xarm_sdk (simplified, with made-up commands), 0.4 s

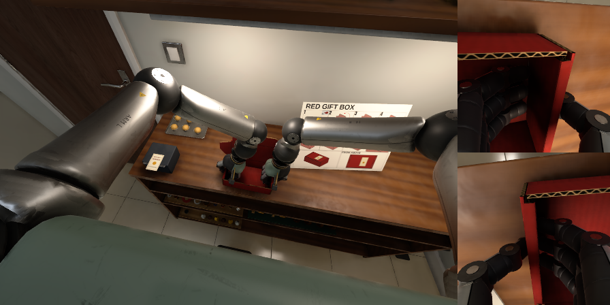R 485 -106 34, 6 0 -100, 3 100 0, 3, tips 0 -11 142, 23 11 145, 0 10 145, -23 10 145. L 488 91 21, 7 29 -96, 3 96 29, 13, tips 0 18 143, 23 -13 143, 0 -14 144, -23 -14 144. Base. Head 11 55. Camera 125 12 706, 56 11 -82, 19 -98 0
right.set_servo_cartesian([485.1, -106.5, 33.6, 179.9, 3.6, 178.5])
right.set_gripper_position(21)
right.move_thumb(0.0, -10.5, 142.1)
right.move_index(23.0, 10.7, 144.5)
right.move_middle(0.0, 10.3, 145.2)
right.move_ring(-23.0, 10.3, 145.2)
left.set_servo_cartesian([488.4, 90.6, 20.7, 163.0, 3.0, 177.2])
left.set_gripper_position(90)
left.move_thumb(0.0, 17.5, 143.2)
left.move_index(23.0, -13.3, 143.0)
left.move_middle(0.0, -13.6, 143.6)
left.move_ring(-23.0, -13.9, 144.1)
base.move(0.0, 0.0, 0.0)
head.move(10.9, 55.0)

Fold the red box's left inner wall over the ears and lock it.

right.set_servo_cartesian([483.5, -108.1, 26.1, 180.4, 3.2, 178.3])
right.set_gripper_position(0)
right.move_thumb(0.0, 12.3, 129.3)
right.move_index(23.0, 1.6, 141.2)
right.move_middle(0.0, -3.6, 139.5)
right.move_ring(-23.0, -3.7, 139.8)
left.set_servo_cartesian([489.1, 93.3, 26.2, 178.3, 3.0, 178.0])
left.set_gripper_position(87)
left.move_thumb(0.0, 17.7, 143.1)
left.move_index(23.0, -17.5, 144.5)
left.move_middle(0.0, -12.8, 143.6)
left.move_ring(-23.0, -13.6, 144.1)
base.move(0.1, -0.1, 0.0)
head.move(10.8, 54.8)
